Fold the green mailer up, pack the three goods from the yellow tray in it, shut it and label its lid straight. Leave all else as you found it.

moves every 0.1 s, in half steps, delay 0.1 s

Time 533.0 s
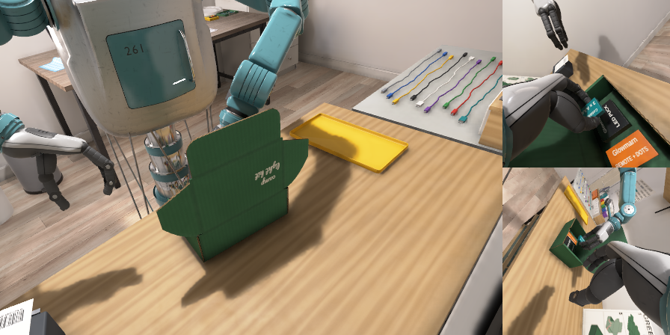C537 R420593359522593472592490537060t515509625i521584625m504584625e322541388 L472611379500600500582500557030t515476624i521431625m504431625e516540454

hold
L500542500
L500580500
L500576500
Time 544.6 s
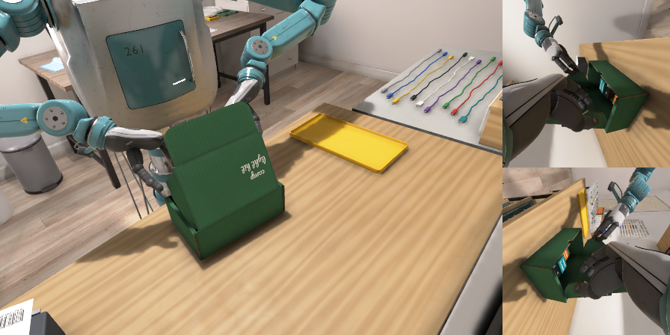C537 R446602380546573450581488557027t515525625i522567626m504567625e334556384 L491601412534572439583507555027t516474624i521432625m504432625e543549505

R463482457530502506500 L544470529520506505500t500501500
R468486449530502506500t500503500i500498500m500498500 L544472523521506508500t500502500i500498500m500498500
R488484447532504506500t500504499i499496499 L531456512523508508500t500504500i500497500m500497500e504398498
R514484447535504509500t500502500i500498500e529504484 L516440497523508508500e498386476
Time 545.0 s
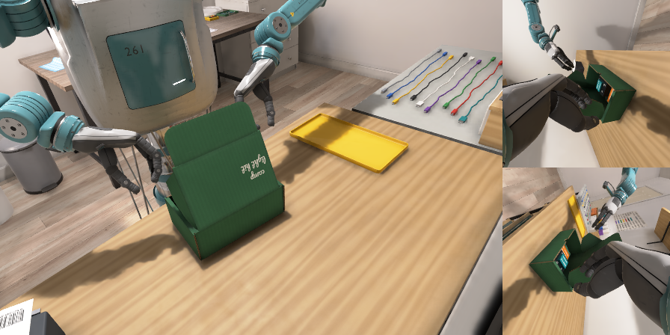C537 R439598371542584466583479551022t515528625i521565626m505565625e332545382 L499594418527582449586503551030t515476624i521430625m504431625e546531509

R530486444537502509500e525514486 L511432487525506508500e488394469
R539486439541502509500i500499500 L510424479528506506500t500504500i500496500m500496500e488428473
R555480430545502509500t500507498i500495498m500497499 L502412474531508508500e489460465
R573480437549502510500t500503500i500497500m500497500 L491410463533510510500
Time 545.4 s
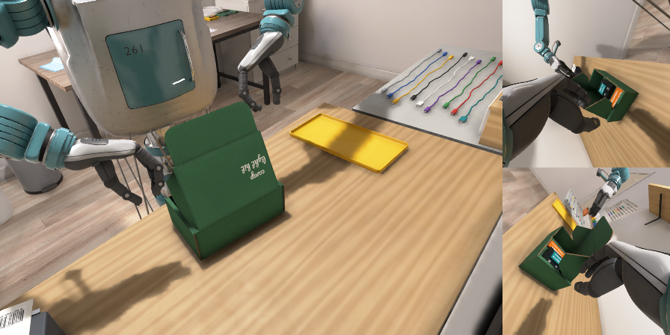C537 R447595359536593493585470543018t515530624i521563625m505564625e346549376 L500578415521591465588498547038t515480624i521427626m504427625e543515502

R591482467547504510500t500505498i500497499m500498499 L479422436529510510500t500502500i500498500m500498500
R602488500541504509500t500498501i500502501m500500501 L466442413523508510500
R606492528531504508500t500502500i500498500m500499500 L457462401520506507500e447488378
R601496548522504506500t501508498i499495499m500497499 L453484398516506505500e437496381
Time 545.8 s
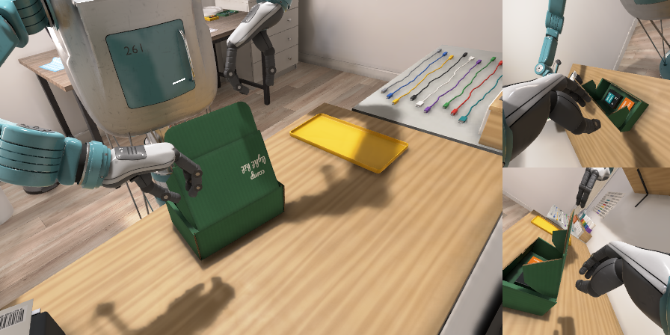C537 R468592358530593522588464531014t515533624i521561625m505562625e373551373 L494565399512598482592496540042t515482624i521425626m504425625e535511480

R591502565512502503500t500499500i499500500m500499500 L451512404510504503500
R573504566506502502500i500502500 L458532423506500502500
R541504541t499495502 L477526458
Rt500498501e504496500 L495510486
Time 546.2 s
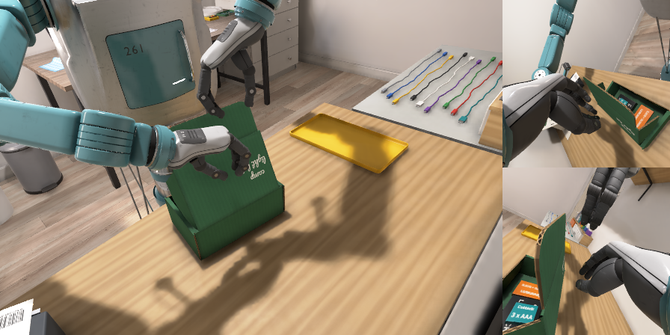C537 R483593370528592528589464528013t515533624i521561625m505561625e384552375 L485569383510599488593495537042t515482624i521425626m504425625e524515463

R500500502500500498500
hold
hold
hold
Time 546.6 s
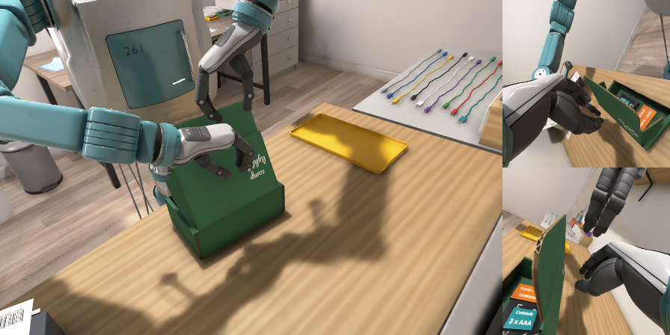C537 R483593370529592528589464528014t515532625i521561625m505561625e384552374 L485569383510599487592495538042t515482624i521425626m504425625e524515463

hold
L502498500
hold
hold
R493506510 L495504508
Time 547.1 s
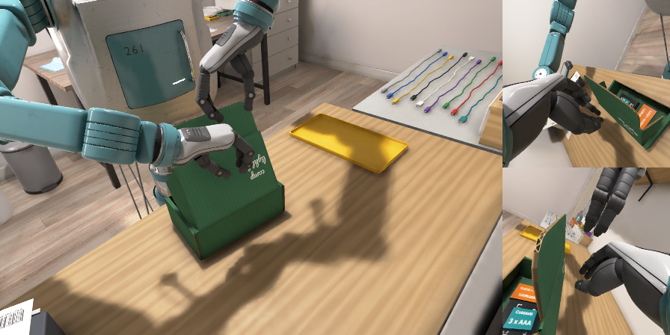C537 R483593370529592528589464528014t515532625i521561625m505561625e384552374 L485569383510599487592495538042t515482624i521425626m504425625e524515463

R485512519498500500500 L491508515
R482514523498500498500 L487508517
R484514525498500498500 L485510517500500498500
R484518523494500496500 L476518524502498496500
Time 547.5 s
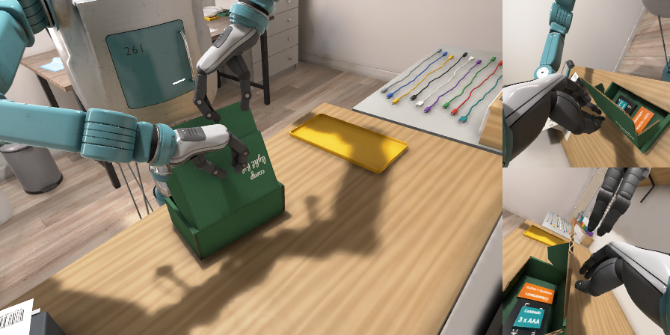C537 R480595375530592526589463528014t515532625i521561625m505561625e378554374 L483571386511599487592495538042t515482624i521425626m504425625e526514465

R485524519492500495500 L466524532502496496500e500482506
R489526515490500493500 L461530533504496494500e496478504
R491524513490500493500 L464532531504494494500e494480502
R493524510490500493500 L464536529504494496500e488484493
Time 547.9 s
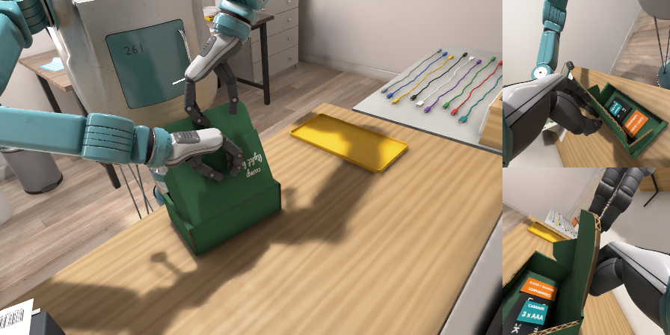C537 R478600378534592520587461531013t515533624i521561625m505561625e373556375 L476577393515598490591490541042t515482624i521425625m504425625e525510466

R496526506492500493500 L466538528504492496500e487486491
R500528500492500493500 L466540524506490496500e485488489
R504530494494500496500t500499500 L466542524508486499500e479486484
R509530491 L468542526512482501500
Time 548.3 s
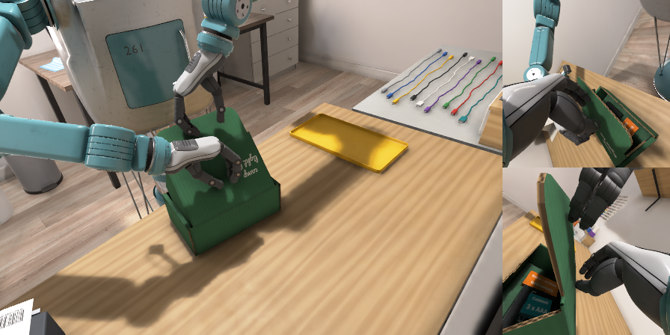C537 R478606378538591515585459533013t515533624i521561625m505561625e372560376 L469585399518598496587486548041t515482624i521426625m504425625e521507463

R509528487 L470540530516478505500
R511526483 L472542530516474507500i500498500e489510485
R516522479 L476544528513472509500e499520490
R518520477 L478546526511472511500e506528494
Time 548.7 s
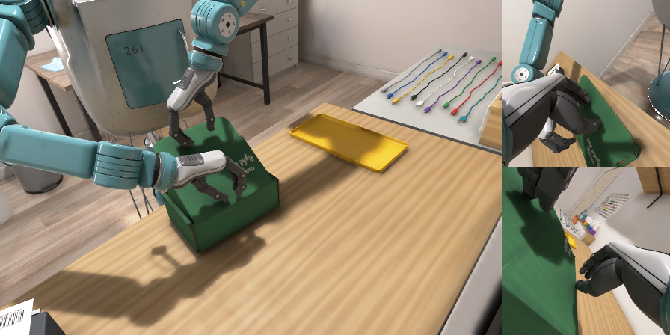C537 R480612374538591515585459533014t515532624i521561625m505561625e377564378 L462594405513599509577484561041t515482624i521426625m504425625e519508460

R516516477e530504504 L480550523507472513500i501497500e506528494
R514510479e526498504 L484554521503472514500e510534499
R511504483498500500500 L485552519501472516500e516536503
R507504492 L487556519499472518500e523558508
